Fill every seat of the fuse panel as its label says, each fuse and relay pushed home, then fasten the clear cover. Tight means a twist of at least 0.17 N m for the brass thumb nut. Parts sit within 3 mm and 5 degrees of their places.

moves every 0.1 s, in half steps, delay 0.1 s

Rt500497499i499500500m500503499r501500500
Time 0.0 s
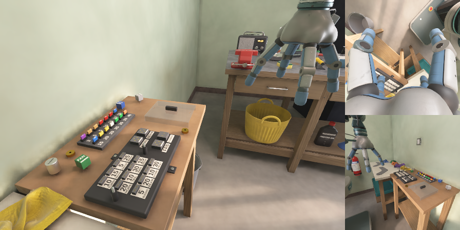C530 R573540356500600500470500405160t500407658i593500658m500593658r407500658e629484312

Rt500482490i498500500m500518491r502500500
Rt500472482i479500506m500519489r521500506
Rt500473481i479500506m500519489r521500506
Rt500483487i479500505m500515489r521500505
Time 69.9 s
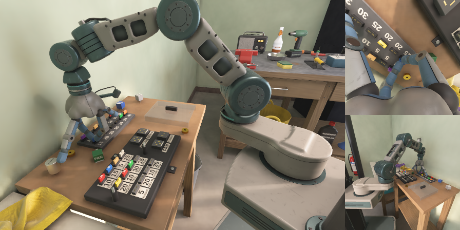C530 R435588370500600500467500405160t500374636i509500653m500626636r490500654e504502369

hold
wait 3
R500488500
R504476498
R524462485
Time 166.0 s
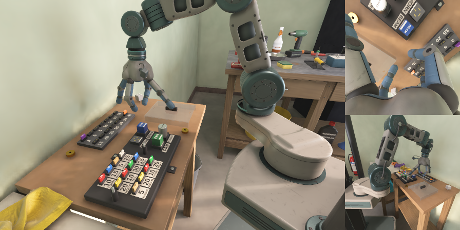C530 R469572401496600493410499544160t500374636i531500657m500594657r469500657e540489386

R475500624506522497500
R477500626506522497500
R477502624506522497500
R474506622506524497500
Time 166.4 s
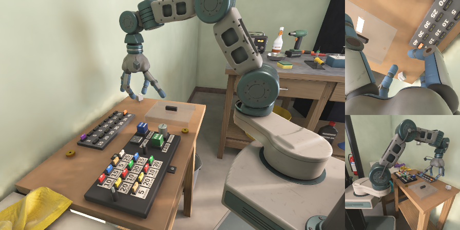C530 R464572427497600497419500558160t500374636i531500657m500594657r469500657e531495396

R474512622506524497500
R478526605504520498500
R483540577504514498500
R489542544
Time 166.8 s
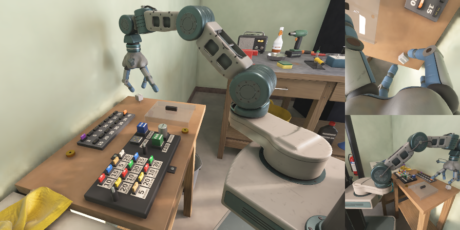C530 R460576450500600499428501570160t500374636i531500657m500594657r469500657e519508407

R494532517
R496518502
R498506498502502500500
hold
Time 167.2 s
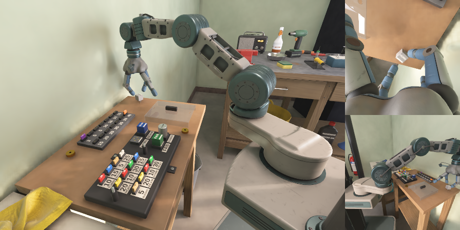C530 R459582454500600500430500571160t500374636i531500657m500594657r469500657e516513410

R500500498
hold
R500502500
R500508500
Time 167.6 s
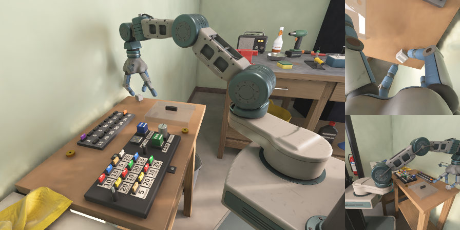C530 R459582454500600500430500572160t500374636i531500657m500594657r469500657e516513410

R502516500500498500500
R502522500
R500520500
R500516500
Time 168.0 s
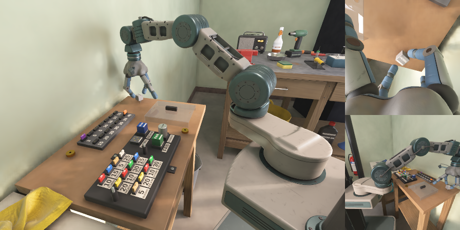C530 R459585454500600500430500571160t500374636i531500657m500594657r469500657e516514410

R500510500
R500506500
R500502500
hold
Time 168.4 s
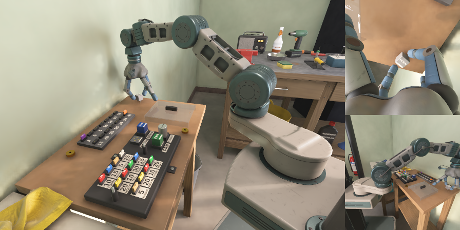C530 R459587454500600500430500571160t500374636i531500657m500594657r469500657e516514410

hold
Ri492500501r508500501
Ri485500495r516500495
Ri484500494r516500494
Ri483500493r517500492
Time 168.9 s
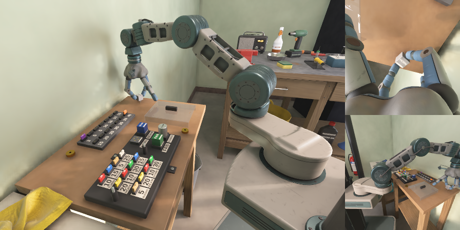C530 R459587454500600500430500571160t500374636i522500656m500594657r478500656e516514410

Ri484500492r517500491
Ri483500491r518500491
hold
hold
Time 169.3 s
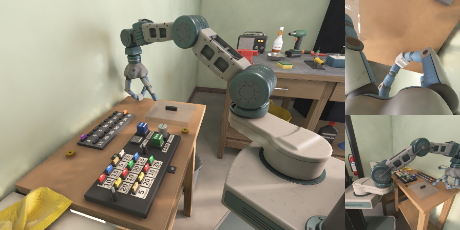C530 R459587454500600500430500571160t500374636i521500655m500594657r479500655e516514410

hold
R500488500
R500472498
R501444492500502500500
R502420482500508500500
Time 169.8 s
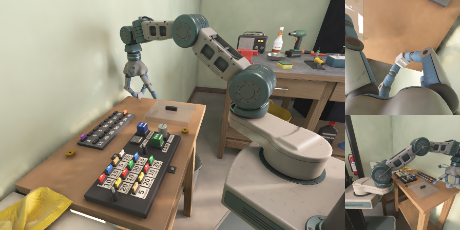C530 R459583454500600500430500571160t500374636i521500655m500594657r479500655e516513410

R506408451500518500500
R510414416500530500500e534440452
R512440384500540500500
R517470369500548498500
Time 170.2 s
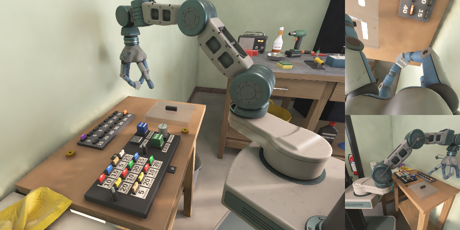C530 R461566441500600501442499581160t500374636i521500655m500594657r479500655e520504403

R516490363498550498500
R516498361498550500500
R518500361498550500500
R517500359498550500500
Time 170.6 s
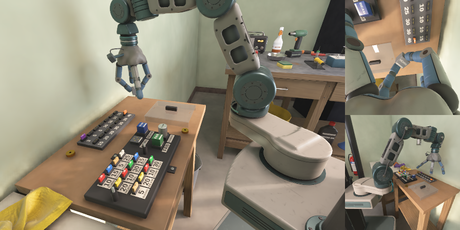C530 R464564413500600501475499597160t500374636i521500655m500594657r479500655e530492389

R515502359498550498500
R516504361498548498500
R514518365498548498500
R513534374498546500500
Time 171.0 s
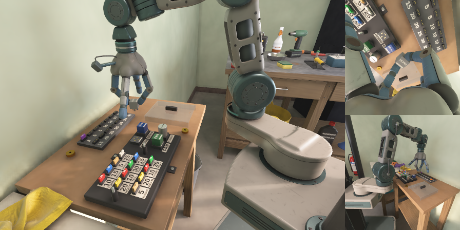C530 R468564384500600501510499599160t500374636i521500655m500594657r479500655e537486377

R511554408498534500500
R508564447498518500500
R504552479498508500500
R501532494
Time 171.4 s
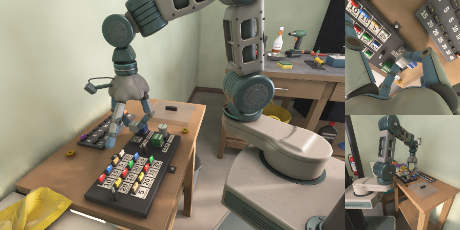C530 R470576367500600500531500595160t500374636i521500655m500594657r479500655e538485371

R500512500
hold
hold
hold
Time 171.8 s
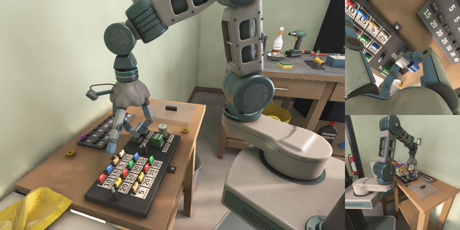C530 R470578367500600500531500595160t500374636i521500655m500594657r479500655e536485371

R500504500
R500510500500502498500
R500512500
R500514500
R500514500
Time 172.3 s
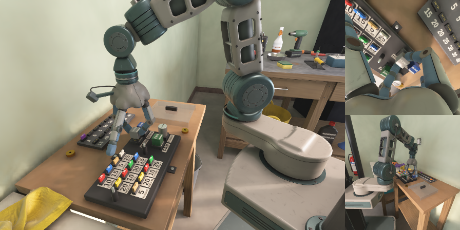C530 R470580367501600500532500595160t500374636i521500655m500594657r479500655e535486371

R502516500
R500522500
R500526502
R502528502
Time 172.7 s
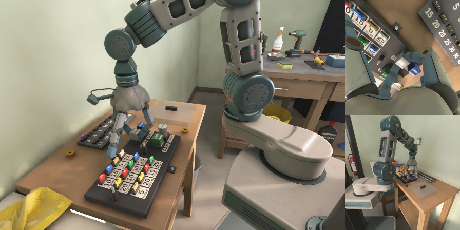C530 R470582367500600500532500595160t500374636i521500654m500594657r480500655e534486370

R502532502
hold
hold
hold
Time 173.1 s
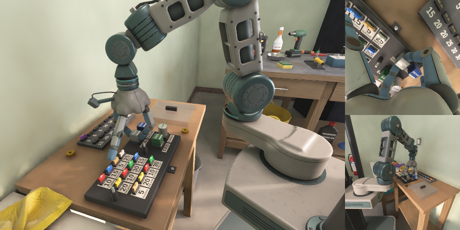C530 R470584367500600500532500595160t500374636i520500653m500594657r480500654e533486370

R500506502e499504506
R500494500
R502494502
hold
